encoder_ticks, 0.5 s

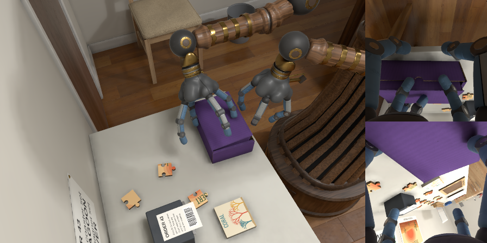R joints -26 28 29 65 25 -94 -102, 707 37 118, -7 61 -79, -22 76 61, 183, tips 0 -101 179, 103 -4 178, 0 102 179, -102 0 179. L joints -2 -4 -27 107 -8 -91 -19, 511 23 81, 22 -1 -97, -67 73 -16, 86, tips 0 50 179, 50 0 178, -6 -56 180, -50 0 179. Torso joints 576. Base. Camera 935 551 902, -15 -58 -80, -94 34 -6
1748,2371,2373,2792,2330,979,887,183,0,-101,179,103,-4,178,0,102,179,-102,0,179,2028,1999,1740,3266,1961,1010,1830,86,0,50,179,50,0,178,-6,-56,180,-50,0,179,576,0,0,2048

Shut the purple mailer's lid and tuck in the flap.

1729,2349,2352,2813,2298,1014,893,184,0,-102,179,102,-4,178,0,102,179,-102,0,178,2024,1973,1740,3301,1949,997,1829,80,0,50,179,50,0,178,0,-50,179,-50,0,178,576,0,0,2048
